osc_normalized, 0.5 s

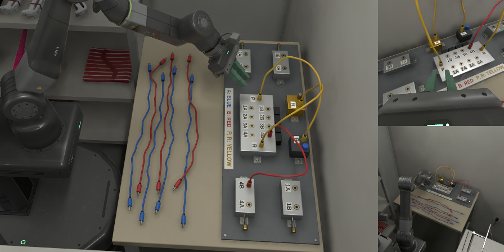R 704 99 903, 66 -22 -72, -31 -95 0, 20. Base. Camera 584 -811 1948, -3 57 -82, 100 5 0

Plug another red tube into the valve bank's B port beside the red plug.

[-0.294, -0.086, 0.067, 0.119, 0.503, 0.247, 0.64, 0.000, 0.000, 0.000]
